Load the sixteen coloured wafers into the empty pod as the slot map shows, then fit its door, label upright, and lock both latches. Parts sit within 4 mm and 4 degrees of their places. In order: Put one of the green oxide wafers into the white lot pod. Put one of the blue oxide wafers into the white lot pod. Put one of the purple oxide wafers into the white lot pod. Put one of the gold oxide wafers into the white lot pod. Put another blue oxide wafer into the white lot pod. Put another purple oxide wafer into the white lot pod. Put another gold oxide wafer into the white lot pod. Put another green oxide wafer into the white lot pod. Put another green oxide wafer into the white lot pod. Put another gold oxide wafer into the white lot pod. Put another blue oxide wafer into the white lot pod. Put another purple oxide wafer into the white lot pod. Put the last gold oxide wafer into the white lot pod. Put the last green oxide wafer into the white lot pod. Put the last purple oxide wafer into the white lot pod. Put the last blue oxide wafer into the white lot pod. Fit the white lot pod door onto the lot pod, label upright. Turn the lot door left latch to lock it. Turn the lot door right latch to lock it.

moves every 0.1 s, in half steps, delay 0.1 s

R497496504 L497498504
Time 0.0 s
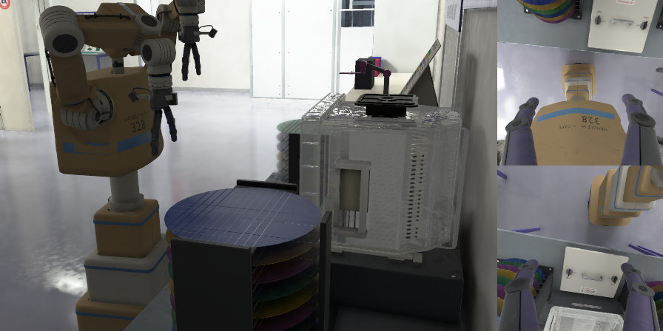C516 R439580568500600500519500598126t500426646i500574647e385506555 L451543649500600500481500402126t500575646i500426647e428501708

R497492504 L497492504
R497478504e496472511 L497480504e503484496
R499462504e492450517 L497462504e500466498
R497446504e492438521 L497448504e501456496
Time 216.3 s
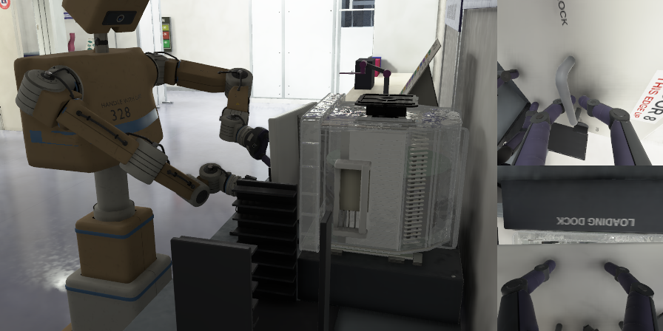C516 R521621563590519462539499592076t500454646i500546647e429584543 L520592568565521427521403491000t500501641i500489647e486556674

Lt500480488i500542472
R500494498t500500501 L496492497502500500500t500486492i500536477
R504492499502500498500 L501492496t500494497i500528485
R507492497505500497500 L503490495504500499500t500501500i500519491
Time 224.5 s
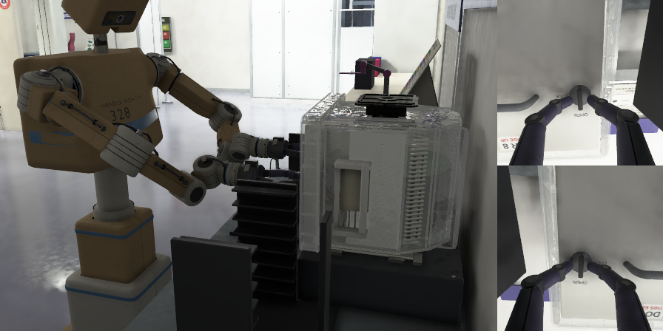C516 R524595532595500467533500595021t500481646i500518646e427569514 L546595596595500468532500595021t500519646i500482647e474584673

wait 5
L496496501
hold
hold
hold
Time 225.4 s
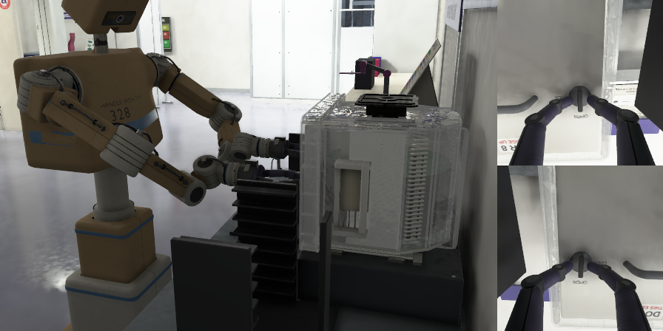C516 R524595532595500467533500595021t500481646i500518646e427569514 L546595596595500468532500595021t500519646i500482647e474584673

Rt500505500i500496500 Lt500494500i500505500
hold
Rt500505500 Lt500494500i500505500
Rt500505500i500496500 Lt500494500i500505500
Rt500505500i500496500 Lt500494500i500505500
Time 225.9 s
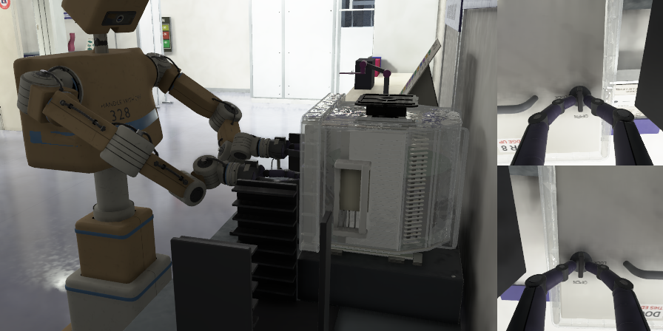C516 R524595532595500467533500595009t500488646i500514646e427569514 L546595596595500468532500595007t500511647i500488647e474584673

Rt500505500 Lt500499500i500505500
Rt500505500i500496500 Lt500498499i500502499
Rt500504498i500495498 Lt500489495i500514493
Rt500513493i500481491 Lt500479489i500527484
Rt500521487i500468481 Lt500472483i500536476
R498496502505500497500t500524485i500465477 L498496500493500503500t500474484i500535477e502494498
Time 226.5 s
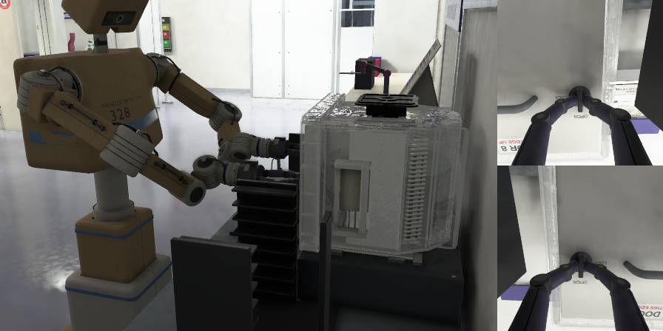C516 R524595532595500467533500595003t500492646i500511646e427569514 L546595596595500468532500595002t500509646i500490646e474584673

R500496502518500493500t500524486i500465478 L500496500482500507500
R502496502537500487500 L500496498463500513500t500475485
R500496502560500478500 L498496498439500520500
R500496502582500470500 L500496498417500528500
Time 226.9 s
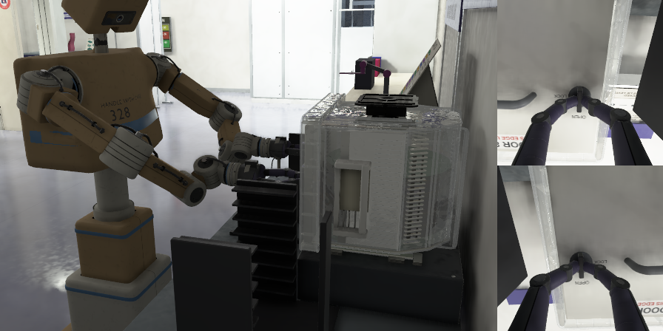C516 R524595532594500467532475592001t500492645i500510645e425573514 L546595596595500468531525592001t500509645i500491646e473586673

R500496502599500465500e481540504 L500496500401502533500e476530497
R500494502606500463500 L498496500395502535500
R500494500610500461500 L500496500390500537500
R500494500606500461500e479538512 L498496500392500537500e470530488
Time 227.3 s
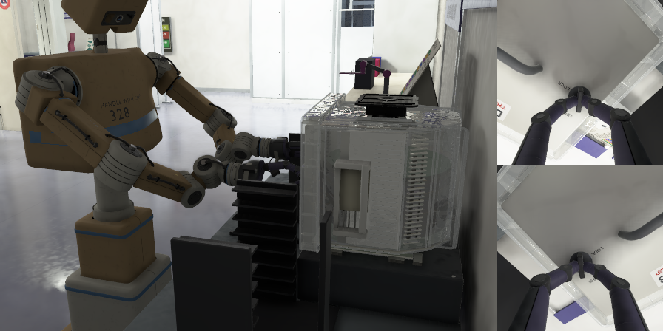C516 R524595532594501467521422558001t500492645i500510645e421582515 L546595596595500467520578559001t500508645i500491646e467593673

R498494500602500462500 L498496500397500534500
R498494500586500467500 L500496502412500529500
R496494499571500474500 L498496502430500522500
R496494499548500483500 L498496502452500517500
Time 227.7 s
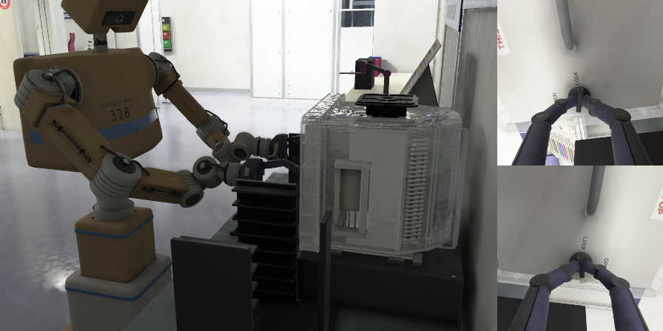C516 R524595532595500467499400497001t500492645i500510645e417588518 L546595596594500467499600497001t500508645i500491646e461598671

R496494499531500490500e498504502 L497496504469500510500
R496494499516500493500 L497496504483498505500
hold
hold
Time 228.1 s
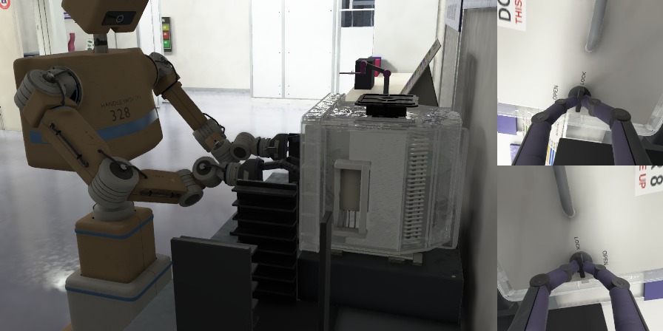C516 R524595532595500468493403477001t500492645i500510645e416589518 L546595596595500468492597478001t500508645i500490646e460599670

Rt500520489i500472484 Lt500479489i500529483
Rt500508496i500488495 Lt500492496i500512495
R496494499t500499500i500501500 Lt500501500i500499500
Rt500497500i500503500 Lt500503500i500497500
Rt500496500i500505500 Lt500504500i500496500
Rt500492499i500508500 Lt500508500i500492500
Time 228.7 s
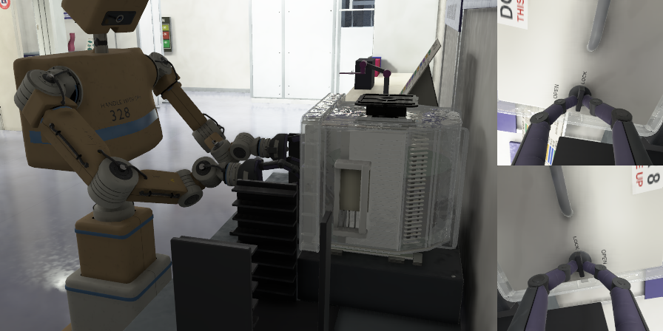C516 R524595532595500468492403477007t500488646i500512646e416589518 L546595596595500468493597477007t500512646i500488646e460599670

Rt500492500i500505501 Lt500508500
Rt500495500i500503501 Lt500505500i500496500
R495498503t500494501i500506501 L496496501t500505500i500495500
R484498507t500486500i500515500 L485496505t500514500i500486500e503498507
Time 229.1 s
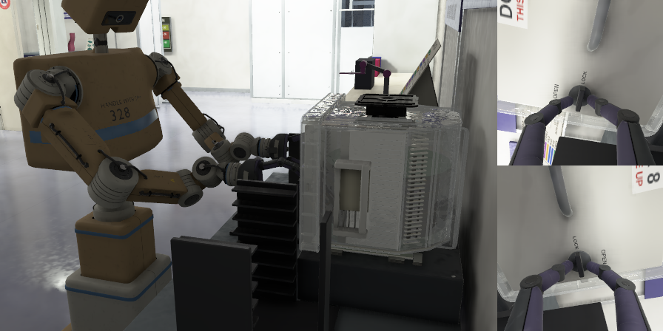C516 R524595532595500468492403477023t500480646i500519647e416589518 L546595596595500468492597477023t500520646i500481646e460599670

R471496512t500487500 L471498510
R452496517 L452496517
R436498522 L436496522
R429498526 L428498524500500500500
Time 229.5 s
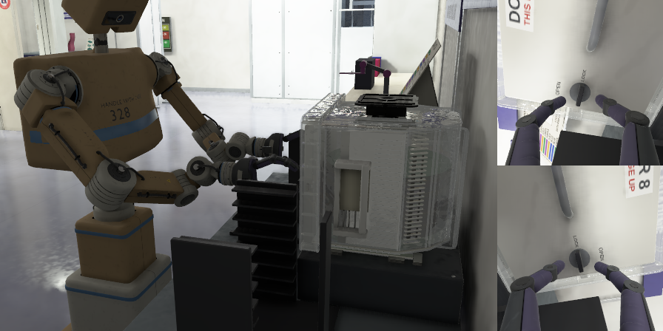C516 R517595534595500468493403477048t500467646i500532646e413591517 L539595598595500468492597477048t500533646i500468646e457601674

R429498526e466538515 L429498526
R441498520e461544523 L441498520
R456498515e465538521 L456496515
R476496509e483520515 L476496507
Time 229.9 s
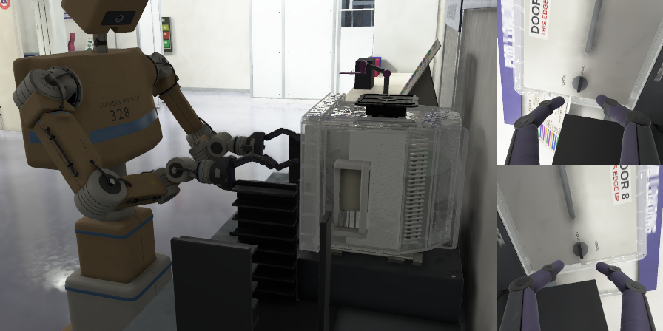C516 R504595539595500468493403477050t500467646i500533646e406599520 L525595603595500467492597477049t500533646i500468646e452605677

L491498504
hold
hold
hold
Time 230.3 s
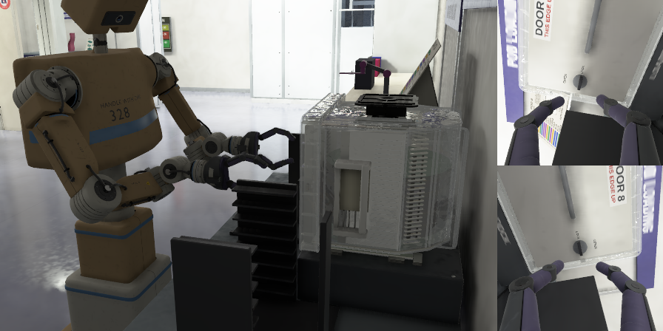C516 R503595539595500468492403477050t500467646i500533646e405600520 L525595603595500468492597477049t500533646i500468646e451606677

hold
hold
hold
hold
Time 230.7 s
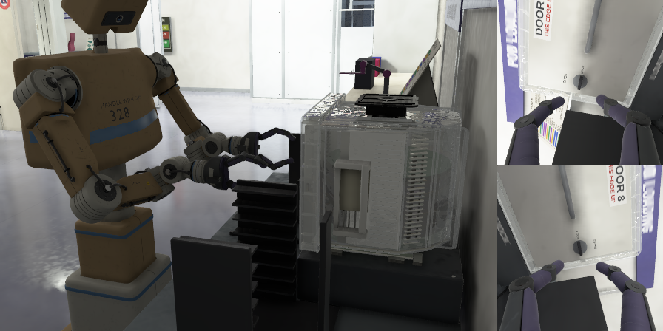C516 R503595539595500468492403477050t500467646i500533646e405600520 L524595603595500468492597477049t500533646i500468646e451606677

hold
hold
hold
hold
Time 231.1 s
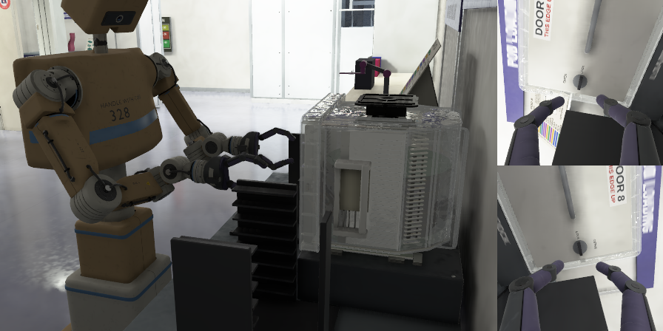C516 R503595539595500468492403477050t500467646i500533646e405600521 L524595603595500468492597477049t500533646i500468646e451606677

done
